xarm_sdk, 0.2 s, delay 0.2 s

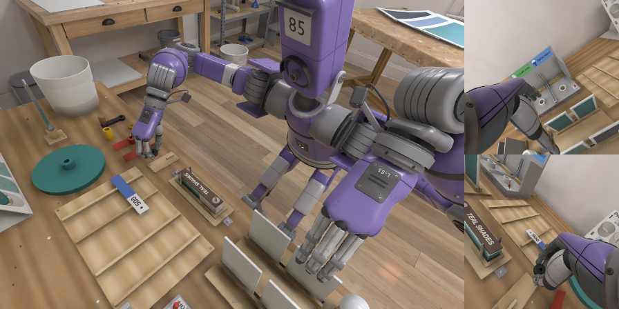R 487 -276 78, 0 0 -100, 95 32 0, 20, tips 15 29 124, 24 64 125, 7 65 125, -10 40 60. L 499 248 299, 0 0 -100, -100 0 0, 96, tips 15 12 123, 21 -106 124, 4 -106 125, -13 -107 122. Base. Camera 741 256 632, -54 -46 -71, -69 72 7
right.set_servo_cartesian([487.1, -276.2, 78.4, -180.0, 0.1, 108.6])
right.set_gripper_position(178)
right.move_thumb(15.0, 29.5, 124.2)
right.move_index(23.6, 64.0, 125.3)
right.move_middle(6.7, 65.1, 125.0)
right.move_ring(-10.0, 40.3, 60.4)
left.set_servo_cartesian([498.7, 248.4, 299.0, 180.0, 0.0, -89.9])
left.set_gripper_position(850)
left.move_thumb(15.1, 12.0, 123.1)
left.move_index(21.1, -105.7, 124.2)
left.move_middle(4.0, -106.2, 125.3)
left.move_ring(-12.5, -106.9, 121.5)
base.move(0.0, 0.0, 0.0)

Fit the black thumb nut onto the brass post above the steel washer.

right.set_servo_cartesian([475.8, -176.5, 92.4, -180.0, 0.2, 117.1])
right.set_gripper_position(45)
right.move_thumb(17.0, 47.5, 119.2)
right.move_index(22.1, 54.8, 122.5)
right.move_middle(6.4, 57.2, 122.1)
right.move_ring(-10.0, 41.3, 57.4)
left.set_servo_cartesian([499.0, 248.7, 298.8, 180.0, 0.0, -89.9])
base.move(-0.1, 0.0, 0.0)
